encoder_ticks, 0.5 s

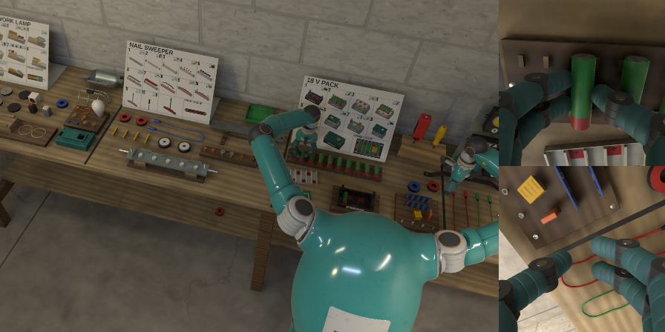R joints 100 89 -63 115 -73 96 -105, 424 -300 166, 0 0 -100, 91 -41 0, 15, tips 0 -17 145, 12 16 147, -12 16 147. L joints 106 63 -92 80 -77 76 -52, 574 258 26, -1 -1 -100, 0 -100 1, 14, tips 0 16 145, 12 -15 147, -12 -15 146. Torso joints 437. Base. Camera -785 262 1485, 64 11 -76, 23 -97 6
3183,3066,1334,3359,1215,3142,857,15,0,-17,145,12,16,147,-12,16,147,3251,2763,1000,2962,1166,2911,1454,14,0,16,145,12,-15,147,-12,-15,146,437,0,0,2048

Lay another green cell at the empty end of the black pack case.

3183,3067,1334,3360,1215,3141,856,15,0,-17,145,12,15,147,-12,15,147,3267,2770,1006,2967,1173,2930,1456,0,0,9,143,12,-11,145,-12,-10,145,437,0,0,2048
